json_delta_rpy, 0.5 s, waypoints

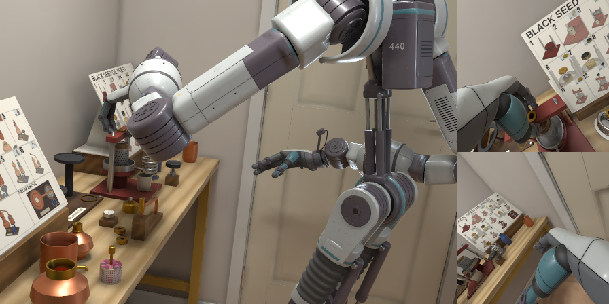R 390 -166 67, 37 83 -42, 87 -46 -16, 119, tips 21 -14 152, 30 130 154, 6 130 154. L 678 241 190, 0 -1 -100, -87 -49 0, 32, tips 22 -31 153, 34 -84 155, 9 -84 154. Base. Camera -663 1419 634, 59 -76 -26, -77 -63 11

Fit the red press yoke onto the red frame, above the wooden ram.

{"right": {"position": {"x": 0.3, "y": 0.1, "z": 0.5}, "thumb": {"thumb_x": -0.1, "thumb_y": 0.1, "thumb_z": 0.0}, "index": {"index_x": 0.0, "index_y": -0.1, "index_z": 0.0}, "middle": {"middle_x": -0.1, "middle_y": -0.1, "middle_z": 0.0}}, "left": {"position": {"x": 0.4, "y": -0.2, "z": -0.7}, "grip": 0.34, "thumb": {"thumb_x": 0.0, "thumb_y": 4.2, "thumb_z": -0.2}, "index": {"index_x": -0.1, "index_y": -4.2, "index_z": -0.1}, "middle": {"middle_x": 0.0, "middle_y": -4.2, "middle_z": 0.0}}, "base": {"forward": -0.1, "left": -0.1, "turn_left": 0.0}}
